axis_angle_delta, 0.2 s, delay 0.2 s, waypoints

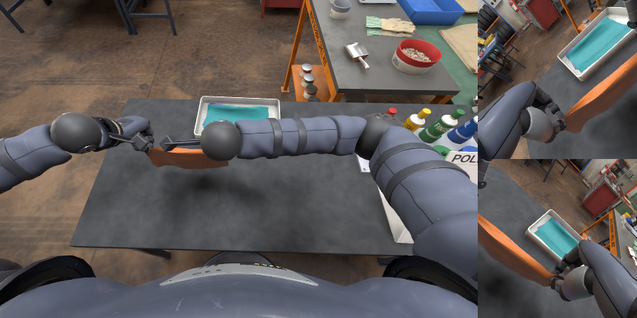R 430 52 1008, 0 0 -100, 100 5 0, 0, tips 15 39 123, 17 54 125, 6 45 63, -10 43 56, -22 42 51. L 443 255 1007, 0 0 -100, -98 19 0, 0, tips 15 -38 123, 17 -53 124, 7 -45 63, -10 -43 56, -22 -42 51. Base. Head 0 60. Camera 117 0 1504, 50 0 -87, 0 -100 0

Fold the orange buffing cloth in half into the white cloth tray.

right position: 1.6 -4.0 0.0; rotation: -0.42 0.27 -0.87 0.6; thumb: 0.3 2.5 -1.1; index: 0.5 -2.5 -1.3; middle: 0.0 0.0 0.0; ring: 0.0 0.0 0.0; little: 0.0 0.0 0.0
left position: 1.5 -3.9 0.0; rotation: -0.63 -0.02 -0.77 0.6; thumb: 0.3 -2.4 -1.1; index: 0.5 2.4 -1.2; middle: 0.0 0.0 0.0; ring: 0.0 0.0 0.0; little: 0.1 0.0 0.0
base: 0.0 0.0 0.0
head: 0.0 -0.1
